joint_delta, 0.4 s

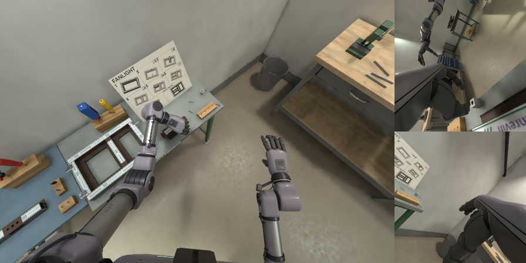R joints -32 8 129 0 -23 0, 402 -292 197, 61 -6 -79, 79 14 60, 96, tips 15 -12 123, 26 105 124, 5 106 125, -16 106 122, -40 102 103. L joints 26 -1 71 53 -98 -128, 527 98 78, 34 -40 -85, 59 79 -13, 19, tips 15 -23 124, 23 -71 125, 5 -44 74, -11 -40 66, -27 -38 60. Torso joints 608. Base. Camera 216 4 845, 36 3 -93, 8 -100 0

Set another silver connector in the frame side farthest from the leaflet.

R500501500501500500500 L503499479495514487500t500500500i500500500m500500500r500500500l500500500 B500500500
